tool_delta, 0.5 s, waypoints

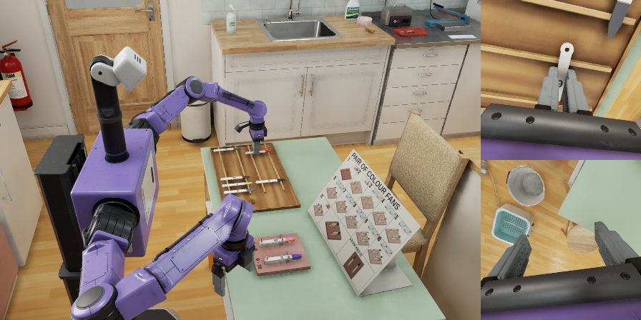R -8 858 739, 0 100 0, 66 0 75, 94. L 80 1082 1672, 0 100 0, -18 0 98, 13. Base. Camera 1910, 1 56 83, 100 -1 0

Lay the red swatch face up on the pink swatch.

R500500500 L504458454500500500487 B500500500
